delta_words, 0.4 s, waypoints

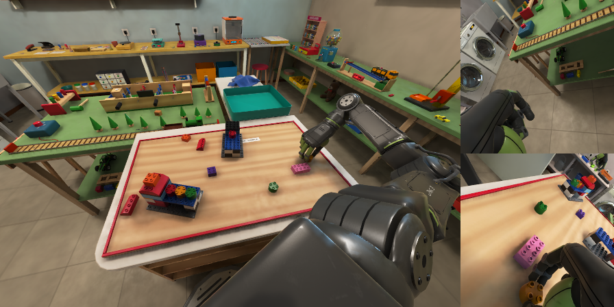R 323 453 435, -1 100 0, -91 -1 -41, 26, tips 15 25 124, 23 65 125, 7 66 125, -10 40 65, -21 39 58. L -612 355 128, 3 100 -3, 71 -4 -70, 33, tips 15 -14 110, 15 -80 111, 6 -44 74, -10 -41 66, -22 -40 59. Base. Head -36 45. Camera 486, 0 71 71, 100 0 0

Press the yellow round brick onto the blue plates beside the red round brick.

R right 0 close 16t500513498i499494498m499493498r500500496l501500497 L right 0 tipaway 0 open 1t500500500i500499500m500500500r500500499l500500500
